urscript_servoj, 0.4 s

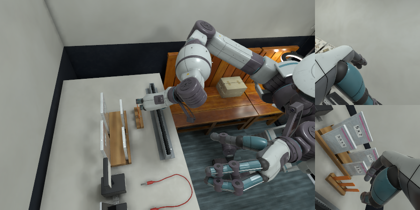R joints 142 28 -91 105 56 -105 48, 786 -84 234, 8 -59 -80, 99 14 -1, 32, tips 21 32 153, 30 84 154, 6 84 155. L joints 10 116 58 143 38 -85 149, 648 241 460, 89 -29 -37, -43 -81 -41, 119, tips 21 14 152, 30 -130 154, 6 -130 154. Torso joints 268. Base. Camera 831 381 848, -10 -59 -80, -100 6 8
servoj([2.4849, 0.4942, -1.5810, 1.8311, 0.9762, -1.8359, 0.8302]) # right
rq_move(186) # right
set_thumb([0.021, 0.032, 0.153]) # right
set_index([0.030, 0.084, 0.154]) # right
set_middle([0.006, 0.084, 0.155]) # right
servoj([0.1752, 2.0182, 1.0088, 2.5018, 0.6692, -1.4874, 2.6070]) # left
rq_move(0) # left
set_thumb([0.021, 0.014, 0.152]) # left
set_index([0.030, -0.130, 0.154]) # left
set_middle([0.006, -0.130, 0.154]) # left
set_torso([0.268])
set_base([0.000, 0.000, 0.0000])

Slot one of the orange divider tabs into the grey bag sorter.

servoj([2.4323, 0.4894, -1.6724, 1.7798, 0.9048, -1.7303, 0.8674]) # right
set_thumb([0.022, 0.032, 0.153]) # right
set_index([0.030, 0.084, 0.155]) # right
servoj([0.1731, 2.0170, 1.0069, 2.5035, 0.6656, -1.4874, 2.6089]) # left
set_torso([0.270])
